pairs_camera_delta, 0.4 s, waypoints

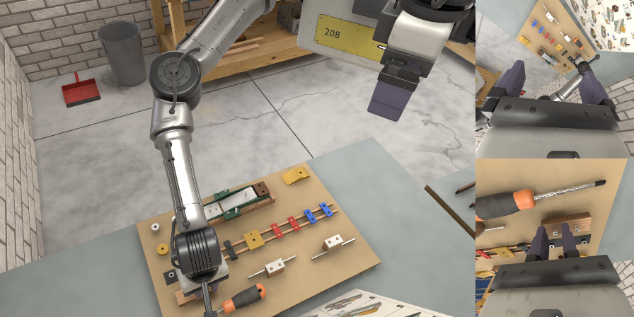R -72 274 731, -1 65 76, -91 31 -27, 24. L 210 -96 443, -1 65 76, -53 64 -55, 94. Base. Camera 808, 0 -65 -76

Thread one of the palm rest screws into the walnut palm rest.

R: position x=+0 y=+9 z=+10 | base forward=+0 left=+0 turn_left=+0.0
